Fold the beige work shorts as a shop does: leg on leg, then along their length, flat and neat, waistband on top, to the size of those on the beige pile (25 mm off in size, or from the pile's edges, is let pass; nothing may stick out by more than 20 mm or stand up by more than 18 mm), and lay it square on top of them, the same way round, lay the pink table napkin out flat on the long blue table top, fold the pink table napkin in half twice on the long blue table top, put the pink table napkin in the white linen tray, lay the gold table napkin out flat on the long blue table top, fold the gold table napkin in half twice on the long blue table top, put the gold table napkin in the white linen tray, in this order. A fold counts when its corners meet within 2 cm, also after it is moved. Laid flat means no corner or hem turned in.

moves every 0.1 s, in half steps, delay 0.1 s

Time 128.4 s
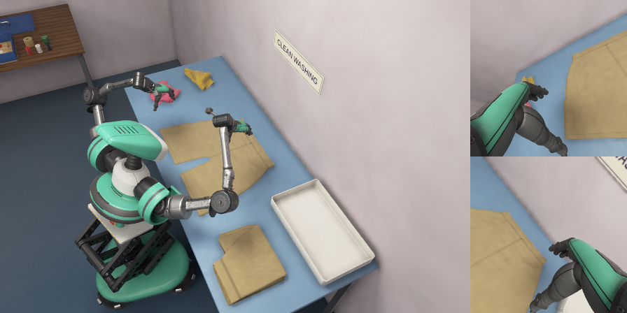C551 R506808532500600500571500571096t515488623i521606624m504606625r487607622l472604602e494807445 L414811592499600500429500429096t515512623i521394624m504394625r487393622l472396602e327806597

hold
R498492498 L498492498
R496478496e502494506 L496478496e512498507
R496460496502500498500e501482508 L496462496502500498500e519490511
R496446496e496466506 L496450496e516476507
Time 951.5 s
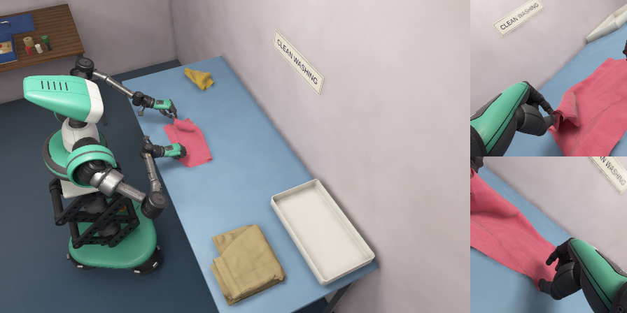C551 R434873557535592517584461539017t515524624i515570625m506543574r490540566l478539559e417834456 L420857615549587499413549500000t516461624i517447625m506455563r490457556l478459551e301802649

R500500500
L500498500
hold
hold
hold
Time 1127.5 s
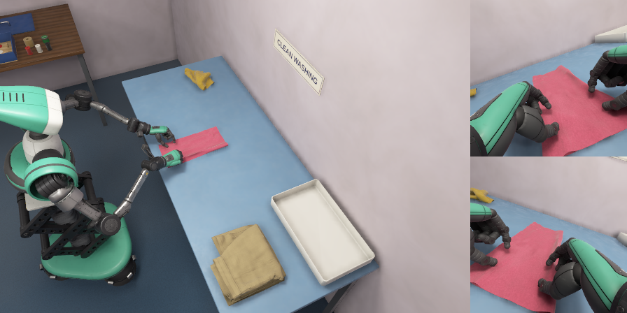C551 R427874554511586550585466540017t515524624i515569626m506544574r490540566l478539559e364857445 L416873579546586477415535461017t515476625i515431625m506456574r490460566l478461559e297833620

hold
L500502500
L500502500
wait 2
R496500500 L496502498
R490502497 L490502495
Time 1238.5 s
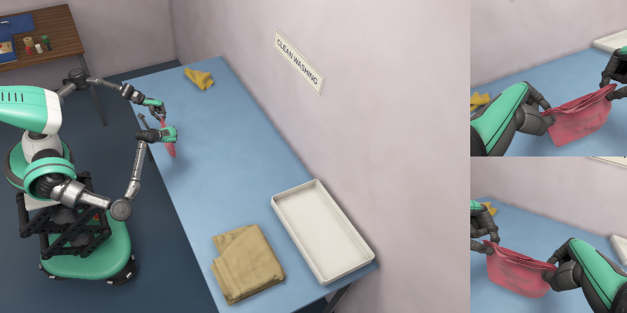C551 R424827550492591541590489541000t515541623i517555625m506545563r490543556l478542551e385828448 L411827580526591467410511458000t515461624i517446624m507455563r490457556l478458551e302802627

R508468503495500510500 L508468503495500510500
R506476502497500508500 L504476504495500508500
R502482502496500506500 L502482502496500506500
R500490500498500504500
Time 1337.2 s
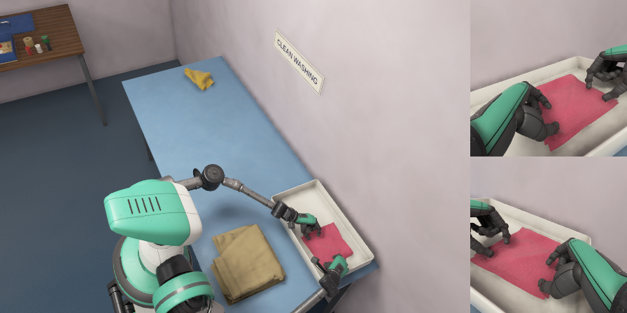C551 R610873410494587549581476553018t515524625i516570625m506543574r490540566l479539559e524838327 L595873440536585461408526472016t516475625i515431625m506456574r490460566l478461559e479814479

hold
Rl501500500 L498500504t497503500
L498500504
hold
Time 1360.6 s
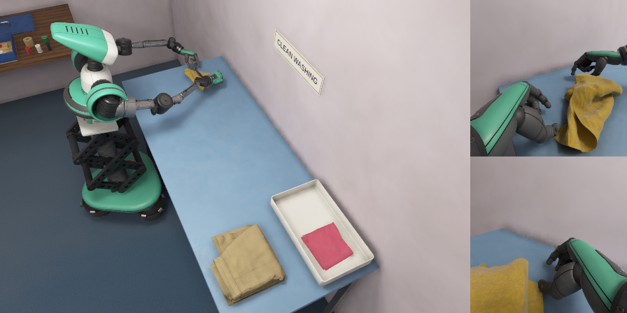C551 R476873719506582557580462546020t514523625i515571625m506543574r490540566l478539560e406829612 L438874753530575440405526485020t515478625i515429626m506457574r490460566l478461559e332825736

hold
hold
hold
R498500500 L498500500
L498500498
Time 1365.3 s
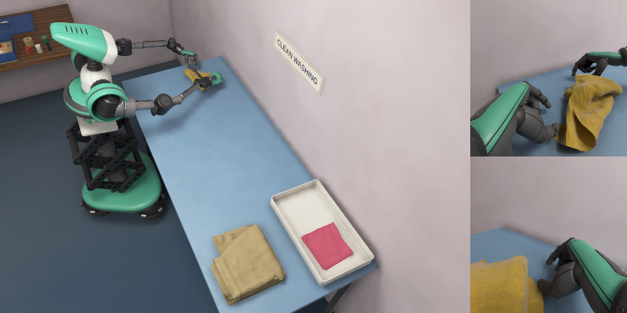C551 R475874718505582558580462546019t516523625i515571625m506543574r490540566l478539560e407829610 L438874752530574440405526485020t515478624i515429626m506457574r490460566l478461559e333825736

R503508480
R503510480t496495500 Lt497505501
R505510480498500500500t495493500
R505510480 L500506498
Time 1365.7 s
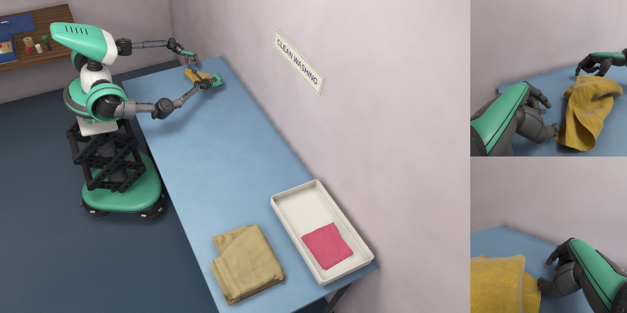C551 R476875714506581558580462546017t517525624i515571625m506543574r490540566l478539560e409832605 L438874752530574440405526485020t515478624i515429626m506457574r490460566l478461559e333825736

R505510478t494492500
R505512478t493491501 L500506500
R505512478
R505512478t492490501 L500504500
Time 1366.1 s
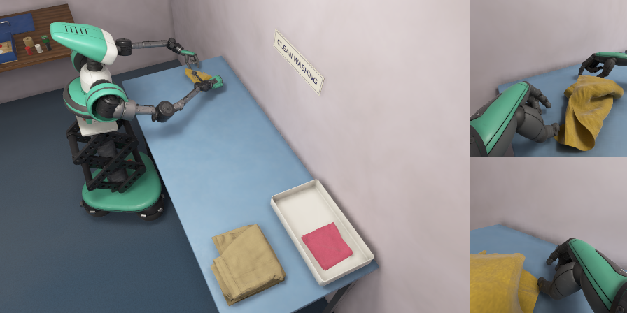C551 R476875710505582558580462546017t517525623i515571625m506543574r490540566l478539560e410834601 L438874752530574440405526485020t515477625i515429626m506457574r490460566l478461559e333825736

R505514478t492489501 Lt498505500
R507516478t491489501
R506516476t490488501 Lt498505500
R505516480
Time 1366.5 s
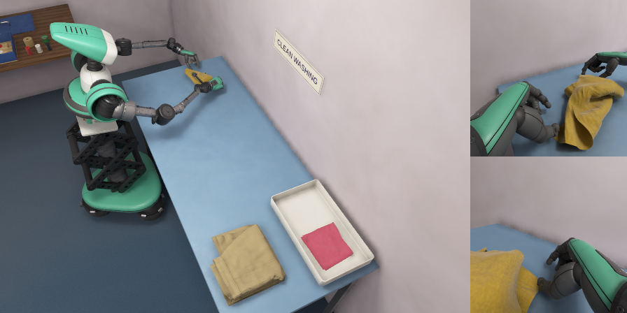C551 R477875707505581558580462546017t518525624i515571625m506543574r490540566l478539560e411835597 L438874752530575440405526485020t515478625i515429626m506457574r490460566l478461559e333825736

R505516486t489487501
Rt488486501
Rt488485501
Rt487485500
Rt487484500
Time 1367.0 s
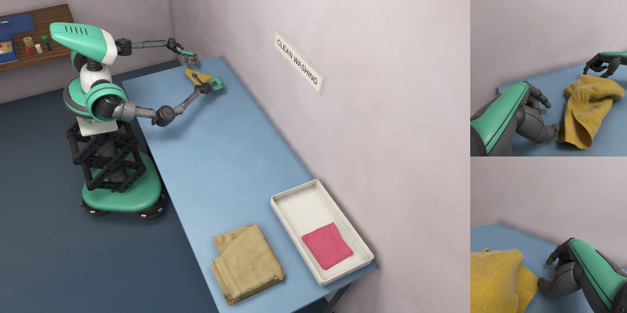C551 R477874705505581558580462546018t517525624i515571625m506543574r490540566l478539560e411836594 L437874752530574440405526485021t515478624i515429626m506457574r490460566l478461559e333825736

Lt498504500
Rt487484500 L500506500
Rt487483500
hold
Rt486482500
Lt498504501
Rt486482499
Rt486482499
Rt487482499
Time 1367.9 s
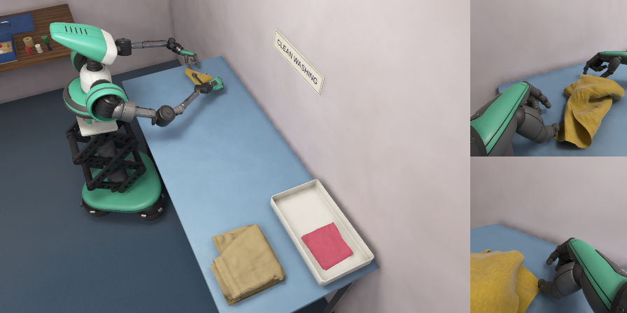C551 R477874705505581558580462546020t515523624i515571625m506543574r490540566l478539560e411836595 L437874752530575441405526485020t515478625i515429626m506457574r490460566l478461559e332826736

hold
Rt488482499
R502504500500500500500 Lt498504500
R504512498498500500500
R504520494
R503522492t493487500
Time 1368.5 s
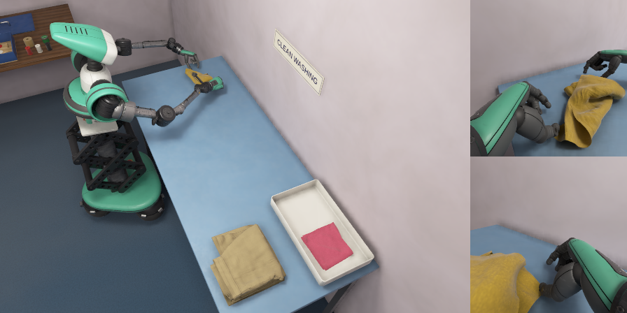C551 R477873706505581558581462546025t511518624i515571625m506543574r490540566l478539560e411835595 L437874752530575440405526485020t515478624i515429626m506457574r490460566l478461559e332825736

R504516494t493488500
R504512496496500500500t493488500
R504508498t494489500 L502506500
R502504498t495490500
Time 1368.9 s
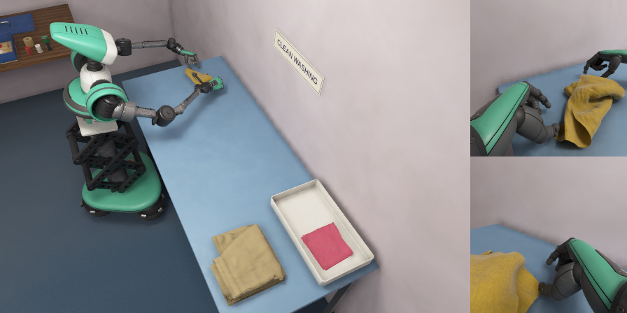C551 R477873705505582558580463546024t512519624i515571625m506543574r490540566l478539560e412835594 L437874752530575440405526485020t515478624i515429626m506457574r490460566l478461559e332826736

R502502498498500498500
Rt497493500
R502502500t498495500
Rt499497500
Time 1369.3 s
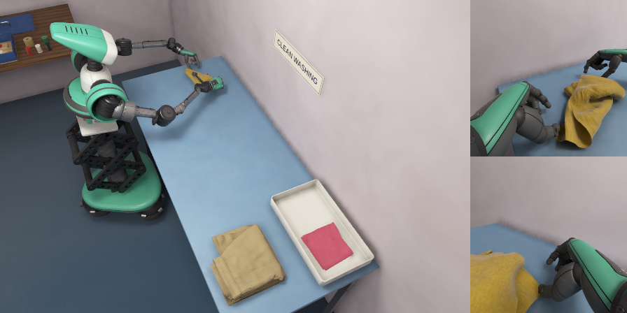C551 R477873705505582557580463547027t511516625i515571625m506543574r490540566l478539560e412835594 L437874752530575440405526485021t516478624i515429626m506457574r490460566l478461559e332825736

Rt499498500
Rt500500501
Rt501501500 L500504498t497502500
Rt501502500
Rt502503500
Rt502504500 L502506500
Rt502504500
hold
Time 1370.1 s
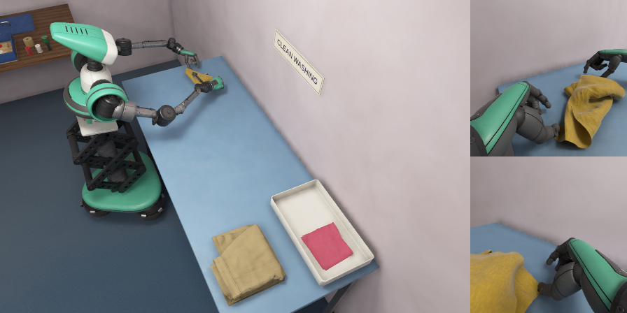C551 R477873705505583556580463547024t513519625i515571625m506543574r490540566l478539560e412835594 L438874752530575440405526485021t515479624i515429626m506457574r490460566l478461559e332825736

L500504498
Lt497501501
R500498500
R500496500
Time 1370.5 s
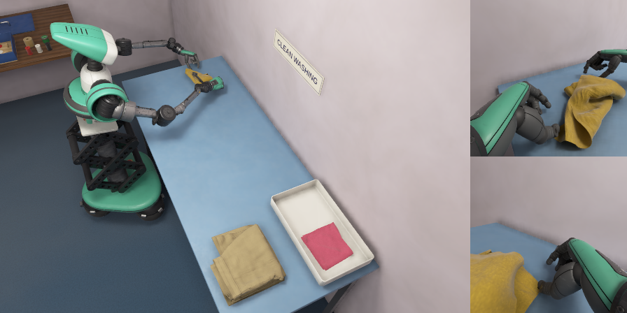C551 R477873705505582556580463547021t514521625i515571625m506543574r490540566l478539560e412835594 L438874752530575440405526485021t515479624i515429626m506457574r490460566l478461559e332825736

R500494500 Lt497501500
R500492500
R502490500502502500500 Lt497501499
R502490500 Lt497500499
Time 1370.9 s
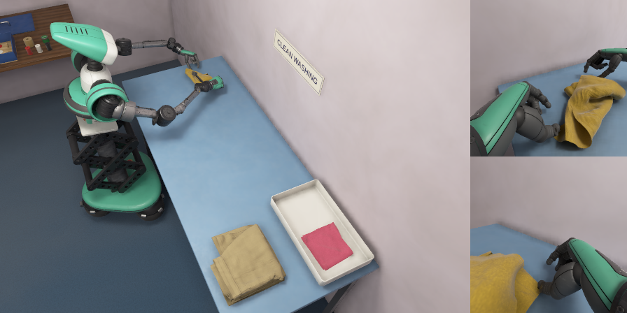C551 R477872705505582556580463547021t514521625i515571625m506543574r490540566l478539560e412835594 L438874752530575440405526485021t515478625i515429626m506457574r490460566l478461559e332825736

R498496504
R497498508
R495498510
R497500510
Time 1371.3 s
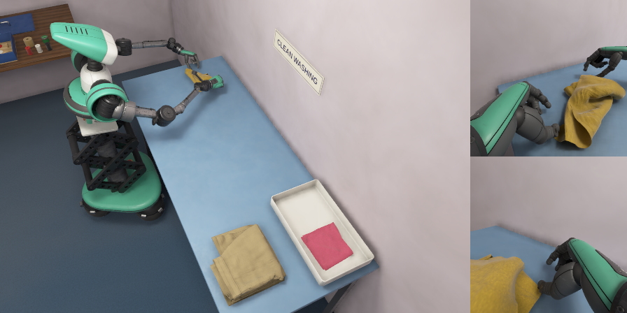C551 R477871706506582557581462546021t514521625i515571625m506543574r490540566l478539560e412835594 L438874752530575440405526485021t515478624i515429626m506457574r490460566l478461559e332825736

R495502510
R495502508
R496506504
R498508502 Lt497499500
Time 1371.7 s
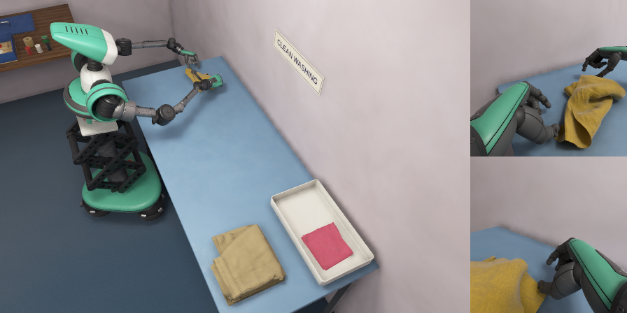C551 R476871708506582557581462546021t514521625i515571625m506543574r490540566l478539560e411835596 L438874752530575440405526485021t515478624i515429626m506457574r490460566l478461559e332825736

R498510500
R498508500
R500508500
hold
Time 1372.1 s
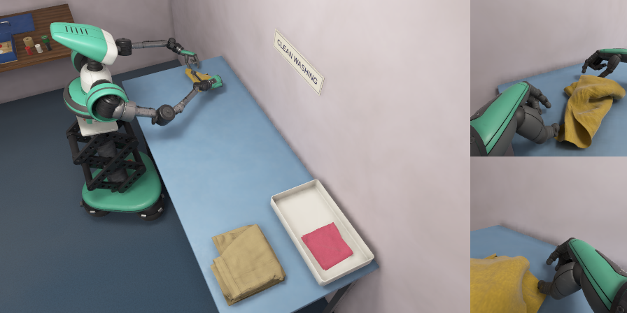C551 R475872708506582557581462546021t514521625i515571625m506543574r490540566l478539560e411836596 L438874752530575440405526485020t515478624i515429626m506457574r490460566l478461559e332825736

hold
Lt496500500
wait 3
R500502500
hold
R500504500
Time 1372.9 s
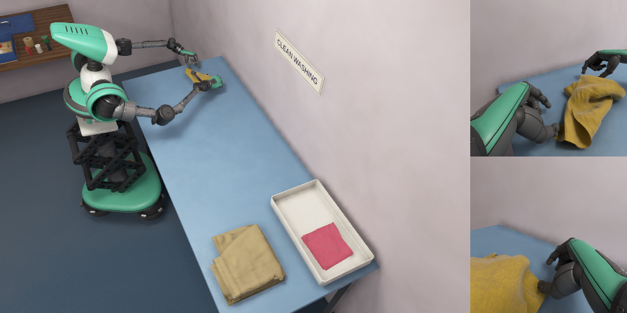C551 R475873708506582557581462546021t514521625i515571625m506543574r490540566l478539560e410836596 L438874752530575440405526485020t515478624i515429626m506457574r490460566l478461559e332825736

hold
hold
R500502500t500501499
hold
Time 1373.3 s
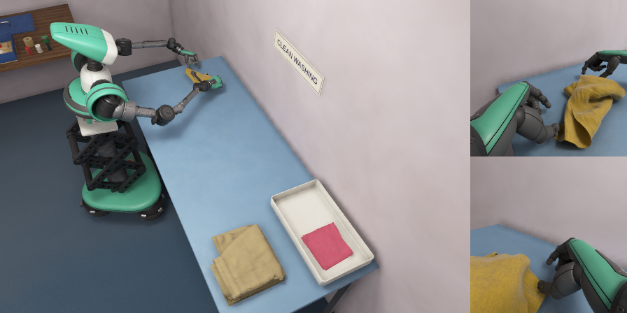C551 R475873708506582557581462546021t515522625i515571625m506543574r490540566l478539560e410836597 L438874752530575440405526485020t515478624i515429626m506457574r490460566l478461559e332825736

hold
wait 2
R502502502
hold
R500502500 Lt497500501
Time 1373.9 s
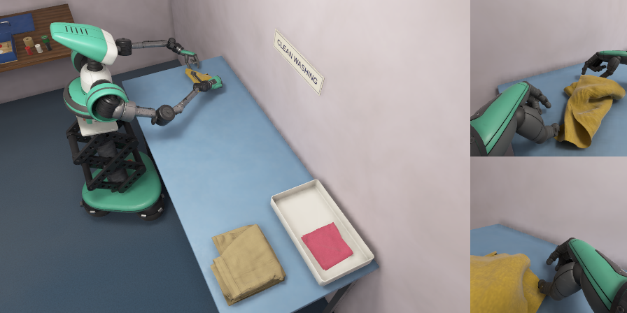C551 R475874708506582557581462546020t515523624i515571625m506543574r490540566l478539560e410836597 L438874752530575440405526485020t515478624i515429626m506457574r490460566l478461559e332825736

R500502500
Lt497500500
R500502500
R500504500
Rt500499501
Rt500499501
hold
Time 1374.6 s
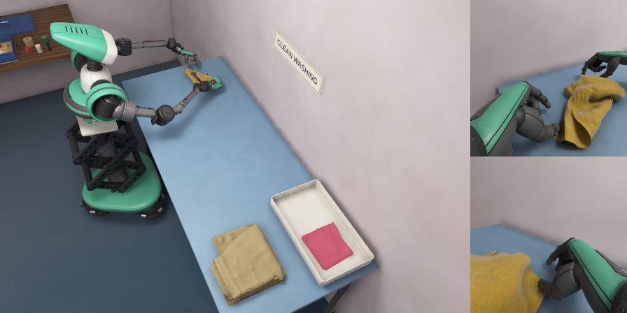C551 R475874708506582557581462546019t515523624i515571625m506543574r490540566l478539560e410836597 L437874752530575440405526485020t515477625i515429626m506457574r490460566l478461559e332825736

Lt497501500
R502502498t500498500
R503504492t499497500
R505504484 Lt497501499
R507504480
R507504480
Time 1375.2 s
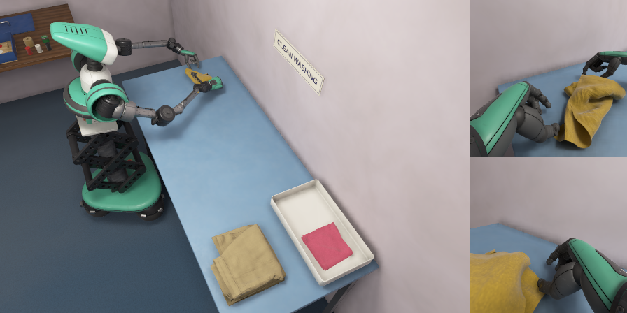C551 R475874706506582557581462546019t516524624i515571625m506543574r490540566l478539560e410837595 L437874752530575440405526485020t515477625i515429626m506457574r490460566l478461559e332825736

R507504480t497496500
R507504480t497496501
R507504480
R507504478t496495501
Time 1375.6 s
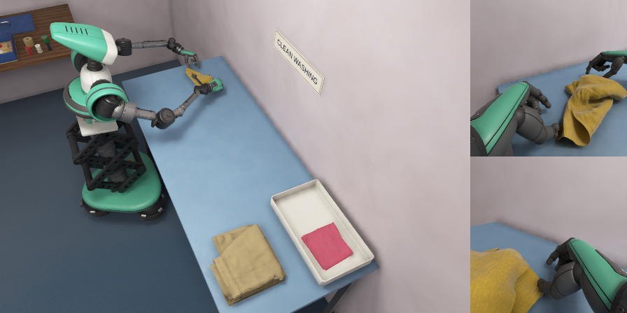C551 R477874702506582557581462546019t517524624i515571625m506543574r490540566l478539560e411837591 L438874752530575440405526485020t515478624i515429626m506457574r490460566l478461559e332825736

R507504478 Lt498501501
R507506480
R507506480t495495500
R505506480 L500506500
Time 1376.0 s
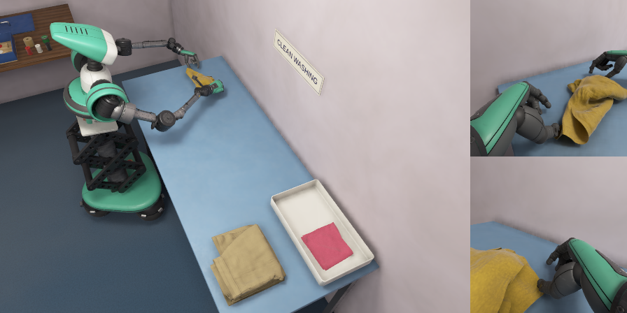C551 R477874698506582557581462546020t516523625i515571625m506543574r490540566l478539560e412838587 L437874752530575440405526485020t515478624i515429626m506457574r490460566l478461559e332825736

R507506478
R507504478t495495500 L502504500t497502500
R507504478
R507506480
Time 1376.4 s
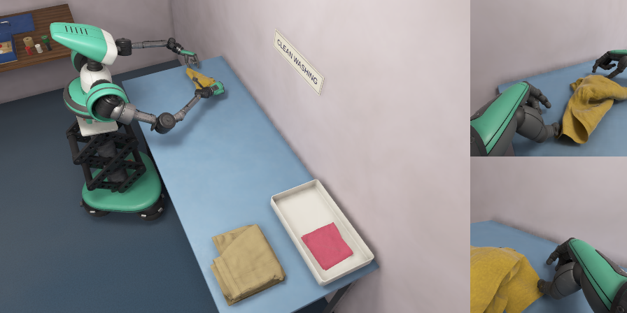C551 R479874694506582557581462546020t516522625i515571625m506543574r490540566l478539560e412838583 L437874752530575440405526485019t515477625i515429626m506457574r490460566l478461559e332825736

R507506480t496496500
R505506482
hold
hold
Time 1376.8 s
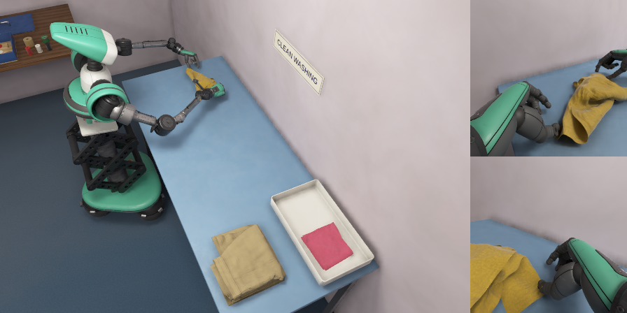C551 R479874690506582557581462546021t515522624i515571625m506543574r490540566l478539560e413838580 L438874752530575440405526485020t515478625i515429626m506457574r490460566l478461559e333825736

R502506498
hold
R502500500500500500500
hold
R502498498 Lt496502500
R500496498t498498500
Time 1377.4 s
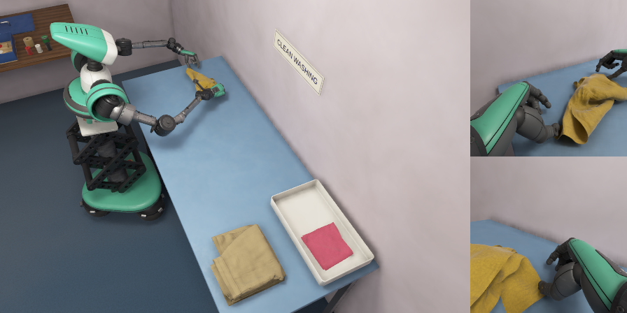C551 R480874690506582557581462546022t513521624i515571625m506543574r490540566l478539560e413838579 L438874752530575440405526485020t515478625i515429626m506457574r490460566l478461559e333825736

R500492498t499498500
R500488500t501500500
R500486500t502502500
R498488500t503503500
